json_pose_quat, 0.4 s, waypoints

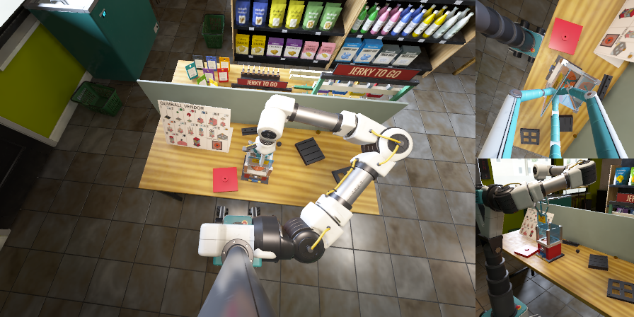R 357 -101 357, 0 -1 -100, 99 -15 0, 0, tips 0 -6 199, 4 4 199, -4 4 199. Base. Camera 58 -5 1126, 36 2 -93, 3 -100 0
{"arm": {"position": [0.357, -0.101, 0.357], "rotation": [0.004, 0.758, 0.652, -0.005], "gripper": 0.000, "thumb": [0.000, -0.006, 0.199], "index": [0.004, 0.004, 0.199], "middle": [-0.004, 0.004, 0.199]}, "base": [0.000, 0.000, 0.000]}

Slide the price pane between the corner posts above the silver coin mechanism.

{"arm": {"position": [0.356, -0.100, 0.301], "rotation": [0.003, 0.758, 0.652, -0.005], "gripper": 0.042, "thumb": [0.000, 0.021, 0.186], "index": [-0.026, -0.016, 0.181], "middle": [0.028, -0.016, 0.180]}}
